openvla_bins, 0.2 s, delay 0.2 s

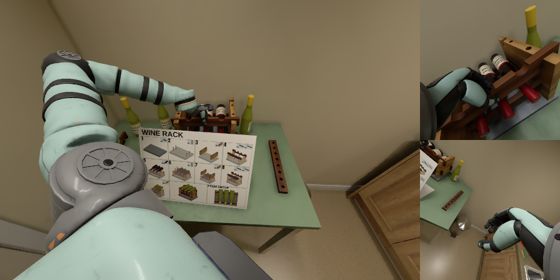R 421 114 126, 2 69 73, 33 -69 64, 26, tips 12 20 105, 20 59 105, 6 59 105. L -21 -86 705, 27 68 68, -3 72 -70, 9, tips 13 -30 105, 19 -52 105, 5 -52 105. Base. Head 42 46. Camera 639, -2 -68 -73

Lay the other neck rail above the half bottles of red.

128 128 128 128 128 128 83 128 128 128 128 128 128 128 128 128 128 129 129 128 128 128 0 128 128 128 128 128 128 128 128 128 128 128 128 128 128
